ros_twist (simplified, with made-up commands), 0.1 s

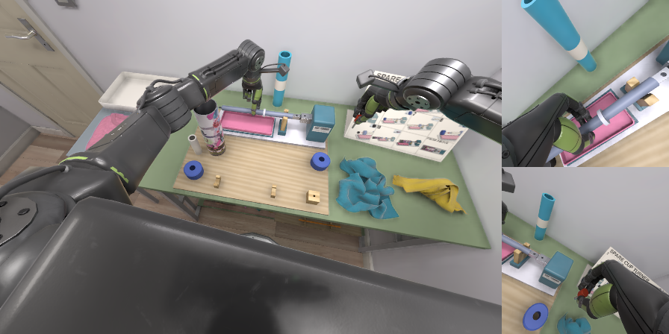R 534 -199 994, 1 5 -100, 100 -2 1, 8, tips 15 36 124, 23 59 125, 6 60 124, -10 43 56, -22 41 51. L 612 134 863, -42 -1 -91, -90 -5 42, 14, tips 15 -31 124, 24 -60 125, 6 -60 126, -10 -43 56, -22 -42 51. Base. Head 14 62. Camera 88 15 1399, 46 12 -88, 25 -97 0

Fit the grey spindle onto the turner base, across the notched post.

right_twist: {linear: {x: 0.000, y: 0.000, z: 0.000}, angular: {x: 0.00, y: 0.00, z: 0.00}}
right_gripper: {position: 0.000}
right_thumb: {thumb_x: 0.000, thumb_y: 0.000, thumb_z: 0.000}
right_index: {index_x: 0.000, index_y: 0.000, index_z: 0.000}
right_middle: {middle_x: 0.000, middle_y: 0.000, middle_z: 0.000}
right_ring: {ring_x: 0.000, ring_y: 0.000, ring_z: 0.000}
right_little: {little_x: 0.000, little_y: 0.000, little_z: 0.000}
left_twist: {linear: {x: 0.000, y: -0.021, z: -0.001}, angular: {x: 0.00, y: 0.00, z: 0.00}}
left_gripper: {position: 0.001}
left_thumb: {thumb_x: 0.000, thumb_y: 0.000, thumb_z: 0.000}
left_index: {index_x: 0.000, index_y: 0.000, index_z: 0.000}
left_middle: {middle_x: 0.000, middle_y: 0.000, middle_z: 0.000}
left_ring: {ring_x: 0.000, ring_y: 0.000, ring_z: 0.000}
left_little: {little_x: 0.000, little_y: 0.000, little_z: 0.000}
cmd_vel: {linear: {x: 0.000, y: 0.000}, angular: {z: 0.00}}
head: {pan: 0.00, tilt: 0.00}
